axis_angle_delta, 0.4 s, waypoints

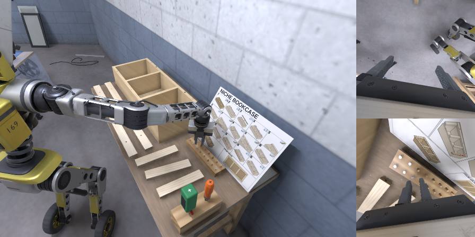R 189 -742 83, 0 0 -100, 0 -100 0, 20. L 330 300 272, 0 0 -100, -82 -57 0, 110. Base. Camera -468 -744 810, 74 12 -66, 17 -99 1

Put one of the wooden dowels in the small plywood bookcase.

right position: -2.0 -1.1 -0.4; rotation: -0.83 0.51 0.23 0.1
left position: 0.0 0.0 0.0
base: 0.0 0.0 0.0
